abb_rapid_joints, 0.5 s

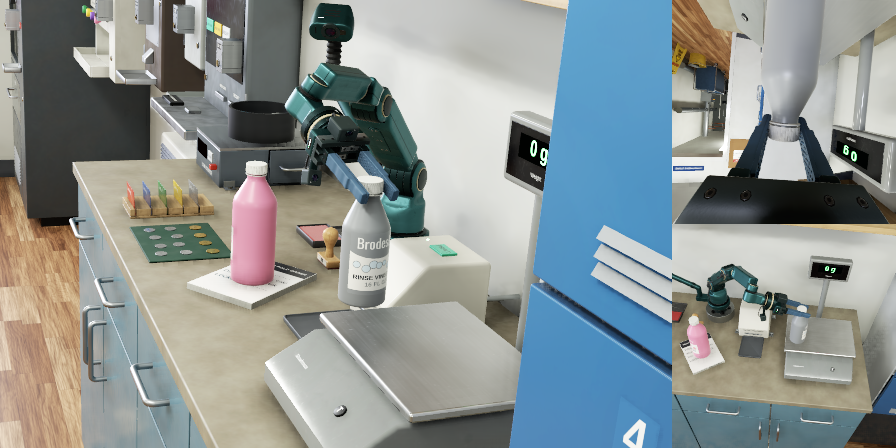R joints -40 40 40 62 65 -68, 249 430 307, -15 93 -34, -99 -16 0, 37. Camera 798 1643 680, -36 -88 -30, -93 36 6
MoveAbsJ [-40.2,39.7,40.1,62.3,65.2,-68.1], vmax, fine, tool0;
g_MoveTo 37.2;

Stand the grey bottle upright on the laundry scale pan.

MoveAbsJ [-56.4,47.3,33.0,57.1,54.9,-61.7], vmax, fine, tool0;
g_MoveTo 27.2;
